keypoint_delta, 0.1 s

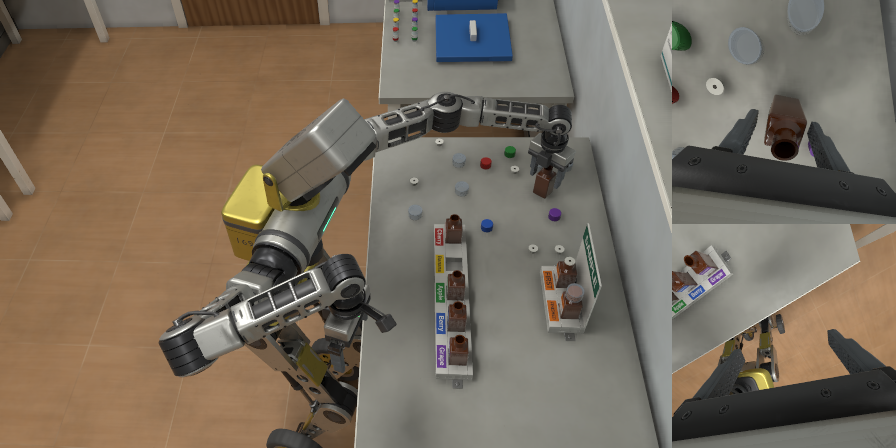R -58 1144 674, 0 100 0, -38 0 -93, 110. L 477 1408 1323, 0 100 0, 71 0 -70, 66. Base. Camera 1469, -6 76 64, 100 8 0

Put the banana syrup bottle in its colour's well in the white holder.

R500500500 L500509500501500499501500499
